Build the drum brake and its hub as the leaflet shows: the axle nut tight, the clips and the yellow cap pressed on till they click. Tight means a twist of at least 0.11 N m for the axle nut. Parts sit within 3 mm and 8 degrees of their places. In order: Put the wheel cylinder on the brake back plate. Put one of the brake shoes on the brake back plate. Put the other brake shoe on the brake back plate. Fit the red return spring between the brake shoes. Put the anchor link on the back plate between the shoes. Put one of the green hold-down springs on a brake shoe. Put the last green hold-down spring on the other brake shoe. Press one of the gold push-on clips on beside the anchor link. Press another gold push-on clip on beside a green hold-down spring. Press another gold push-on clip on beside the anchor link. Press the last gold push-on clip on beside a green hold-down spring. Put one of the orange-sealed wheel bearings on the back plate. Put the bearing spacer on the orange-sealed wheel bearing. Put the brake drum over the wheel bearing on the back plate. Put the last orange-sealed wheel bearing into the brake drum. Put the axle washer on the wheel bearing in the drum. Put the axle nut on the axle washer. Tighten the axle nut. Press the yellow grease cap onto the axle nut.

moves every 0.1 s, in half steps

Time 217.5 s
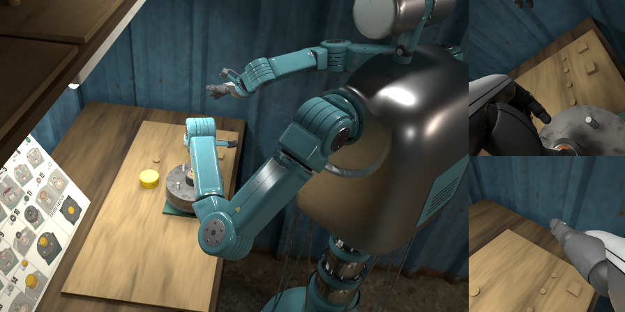C539 R498691531450583477488519597028t555604574i527641600m504654602e587649555 L488712494500600501527501404029t522484624i515423625m506457574e510684404

Ri500500499 L472502487500494500500t493507500
Ri500503496 L472500497t492502500
L473500507500498500500t492498499
L480500516t494494500
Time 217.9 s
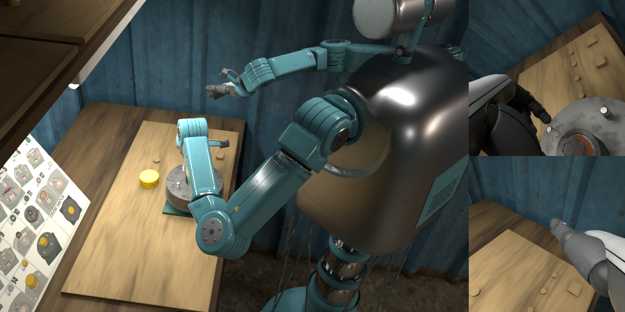C539 R498691531450583477488519597028t555604574i526640601m504654602e587649555 L483712494500600501530501405037t513492624i515423625m506457574e509683404

L488500521t497492500
L501500524t500493500
L510500521t502495500
L518500516t504495500
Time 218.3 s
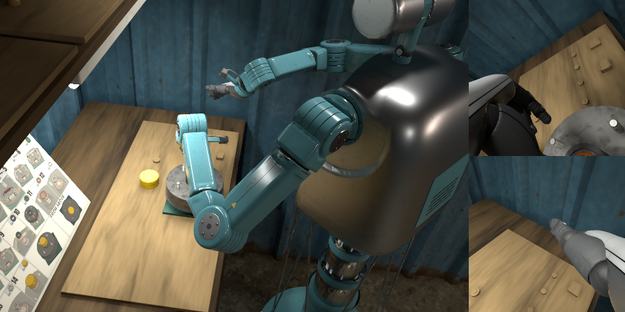C539 R497691531450583477488519597028t555604574i526640601m504654602e587649555 L483712498500600501529501404029t509484624i515423625m506457574e508684408

L523500511t505496500
L526500501t507499500
L527500491
L520502482t506505501e514504484
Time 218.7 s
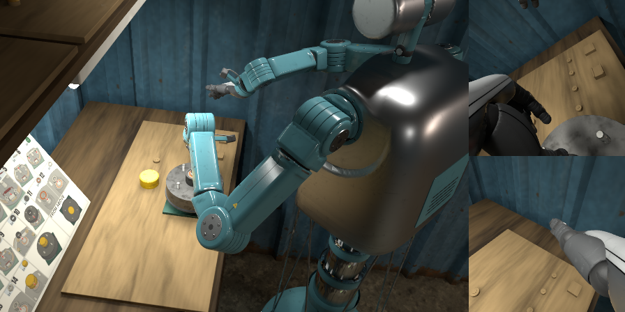C539 R498691532450583477488519597028t555604574i526640601m504654602e587649555 L488711499500600501529501404022t516477623i515423625m506457574e509685409

L511504475t504507501
L501504472t501509501
L491502473t498509501
L481502478t495508500
